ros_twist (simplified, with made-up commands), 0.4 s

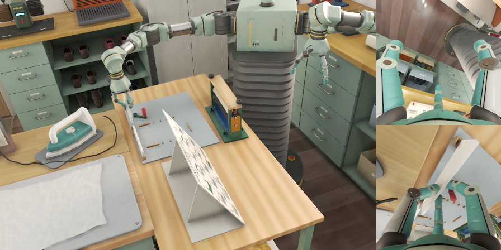R 473 -614 992, -3 6 -100, -52 85 7, 19, tips 0 -6 146, 20 12 147, -20 12 147. L 400 209 1154, 0 0 -100, 0 -100 0, 142, tips 0 82 147, 71 -41 147, -71 -41 147. Base. Camera 1751 65 1875, -77 -23 -59, -23 97 -9

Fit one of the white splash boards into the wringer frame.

right_twist: {linear: {x: 0.002, y: 0.001, z: 0.076}, angular: {x: -0.03, y: -0.04, z: 0.26}}
right_gripper: {position: 0.004}
right_thumb: {thumb_x: 0.000, thumb_y: 0.000, thumb_z: 0.000}
right_index: {index_x: 0.000, index_y: 0.000, index_z: 0.000}
right_middle: {middle_x: 0.000, middle_y: 0.000, middle_z: 0.000}
left_twist: {linear: {x: 0.000, y: 0.000, z: 0.000}, angular: {x: 0.00, y: 0.00, z: 0.00}}
left_gripper: {position: 0.142}
left_thumb: {thumb_x: 0.000, thumb_y: 0.000, thumb_z: 0.000}
left_index: {index_x: 0.000, index_y: 0.000, index_z: 0.000}
left_middle: {middle_x: 0.000, middle_y: 0.000, middle_z: 0.000}
cmd_vel: {linear: {x: 0.000, y: 0.000}, angular: {z: 0.000}}
